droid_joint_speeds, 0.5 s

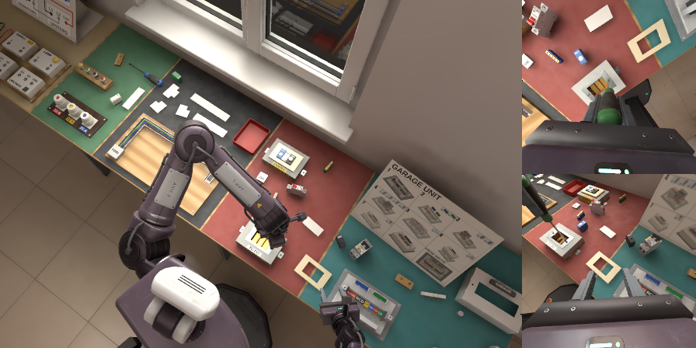R joints 63 87 -90 130 -26 -3 -114, 418 -178 167, 41 58 -70, 82 -58 0, 50. L joints 123 19 -129 118 -52 16 -24, 391 76 189, -1 0 -100, -47 -88 1, 29. Torso joints 807. Base. Camera 146 -132 1508, 26 28 -92, 75 -66 1

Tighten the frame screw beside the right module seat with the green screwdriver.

[0.00, 0.00, 0.00, 0.00, 0.00, 0.00, 0.00, 0.54, 0.01, -0.04, 0.00, 0.00, -0.01, 0.00, -2.11, 1.00, -0.001, 0.000, 0.000, 0.000]
